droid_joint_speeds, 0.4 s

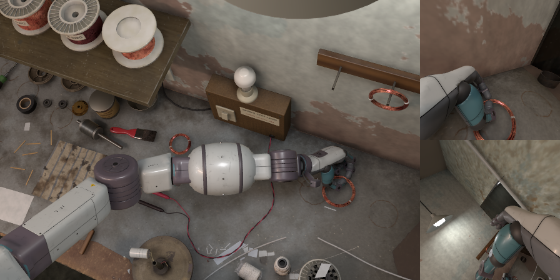R joints 84 38 -18 115 -94 60 -100, 610 -64 791, -10 98 -17, 97 13 21, 119, tips 21 -14 152, 30 130 154, 6 130 155. L joints 51 46 -32 60 38 -33 72, 878 597 1, 47 -36 -80, -61 -79 0, 0, tips 25 -44 133, 27 -69 136, 8 -56 79. Torso joints 516. Camera 669 187 1417, -13 37 -92, 99 0 -14

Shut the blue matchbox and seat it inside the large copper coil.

[0.00, 0.00, 0.00, 0.00, 0.00, 0.00, 0.00, 0.00, 0.000, 0.000, 0.000, 0.000, 0.000, 0.000, 0.000, 0.000, 0.000, 0.00, 0.05, 0.03, 0.12, 0.00, -0.10, 0.03, 0.92, -0.002, 0.024, 0.003, -0.005, -0.029, 0.000, 0.000, 0.003, 0.020, 0.000]
